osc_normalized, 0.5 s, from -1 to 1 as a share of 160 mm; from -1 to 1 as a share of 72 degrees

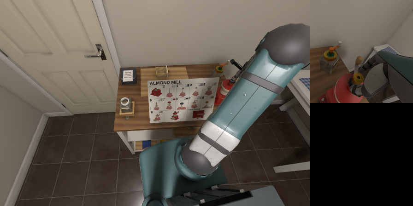R 462 -442 1078, 25 9 -96, 35 -94 0, 25, tips 16 19 124, 15 74 125, 7 44 71. Base. Head -12 58. Camera 7 159 1702, 51 -10 -85, -20 -98 0

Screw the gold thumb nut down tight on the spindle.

[-0.003, -0.001, 0.103, 0.000, 0.000, 0.000, 0.48, 0.000, 0.000, 0.000, 0.000, 0.000, 0.000, -0.006, 0.002, 0.005, 0.000, 0.000, 0.000, 0.000, 0.000]
